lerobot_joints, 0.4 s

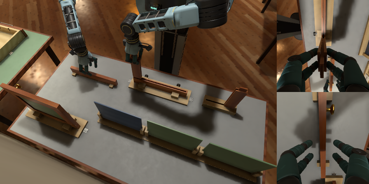R joints 93 77 -118 114 80 -66 -142, 393 -349 98, 0 0 -100, -100 0 0, 48, tips 19 -32 131, 19 32 131, -19 32 131, -19 -32 131. L joints 113 1 -110 102 -69 66 92, 333 -75 219, -3 -1 -100, 100 -1 -3, 11, tips 19 13 130, 19 -15 131, -19 -14 130, -19 13 130. Torso joints 767. Base. Camera 875 212 910, -46 -25 -85, -38 92 -6
{"right_j1.pos": 92.9, "right_j2.pos": 77.3, "right_j3.pos": -118.3, "right_j4.pos": 113.7, "right_j5.pos": 79.6, "right_j6.pos": -66.4, "right_j7.pos": -141.7, "right_grip.pos": 43, "right_thumb_x.pos": 18.6, "right_thumb_y.pos": -31.8, "right_thumb_z.pos": 131.3, "right_index_x.pos": 18.6, "right_index_y.pos": 32.2, "right_index_z.pos": 131.1, "right_middle_x.pos": -18.6, "right_middle_y.pos": 32.2, "right_middle_z.pos": 131.1, "right_ring_x.pos": -18.6, "right_ring_y.pos": -32.2, "right_ring_z.pos": 131.1, "left_j1.pos": 112.8, "left_j2.pos": 0.6, "left_j3.pos": -110.5, "left_j4.pos": 102.4, "left_j5.pos": -68.8, "left_j6.pos": 66.0, "left_j7.pos": 92.4, "left_grip.pos": 10, "left_thumb_x.pos": 18.7, "left_thumb_y.pos": 12.6, "left_thumb_z.pos": 129.7, "left_index_x.pos": 18.6, "left_index_y.pos": -15.0, "left_index_z.pos": 130.5, "left_middle_x.pos": -18.6, "left_middle_y.pos": -14.5, "left_middle_z.pos": 130.5, "left_ring_x.pos": -18.6, "left_ring_y.pos": 13.4, "left_ring_z.pos": 130.2, "t1.pos": 766.5, "forward.pos": 0.0, "left.pos": 0.0, "turn_left.pos": 0.0}

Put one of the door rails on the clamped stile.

{"right_j1.pos": 92.9, "right_j2.pos": 77.2, "right_j3.pos": -118.3, "right_j4.pos": 113.7, "right_j5.pos": 79.6, "right_j6.pos": -66.4, "right_j7.pos": -141.7, "right_grip.pos": 43, "right_thumb_x.pos": 18.6, "right_thumb_y.pos": -32.0, "right_thumb_z.pos": 131.3, "right_index_x.pos": 18.6, "right_index_y.pos": 31.6, "right_index_z.pos": 131.6, "right_middle_x.pos": -18.6, "right_middle_y.pos": 31.6, "right_middle_z.pos": 131.6, "right_ring_x.pos": -18.6, "right_ring_y.pos": -31.6, "right_ring_z.pos": 131.6, "left_j1.pos": 111.7, "left_j2.pos": 0.8, "left_j3.pos": -111.7, "left_j4.pos": 102.9, "left_j5.pos": -70.1, "left_j6.pos": 64.3, "left_j7.pos": 92.7, "left_grip.pos": 0, "left_thumb_x.pos": 18.6, "left_thumb_y.pos": -18.1, "left_thumb_z.pos": 109.9, "left_index_x.pos": 18.6, "left_index_y.pos": 29.2, "left_index_z.pos": 95.4, "left_middle_x.pos": -18.6, "left_middle_y.pos": 29.7, "left_middle_z.pos": 95.3, "left_ring_x.pos": -18.6, "left_ring_y.pos": -29.5, "left_ring_z.pos": 95.2, "t1.pos": 766.6, "forward.pos": 0.0, "left.pos": 0.0, "turn_left.pos": 0.0}
